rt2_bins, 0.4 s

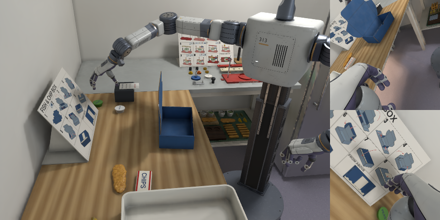R 493 -685 177, -9 -9 -99, 76 -65 -1, 96, tips 15 -17 121, 21 98 125, 4 99 125, -12 99 121, -28 98 106. L 475 249 142, 0 0 -100, 2 100 0, 34, tips 15 -22 124, 23 -72 125, 6 -71 125, -10 -40 66, -22 -39 59. Base. Camera 1336 310 797, -69 -50 -51, -59 80 1

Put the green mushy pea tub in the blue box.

0 106 63 121 126 129 110 25 128 131 128 128 126 128 128 125 128 128 126 128 128 128 128 128 128 128 128 128 128 163 128 128 128 128 128 128 128 128 128 128 128 128 128 128 128 128 128 128
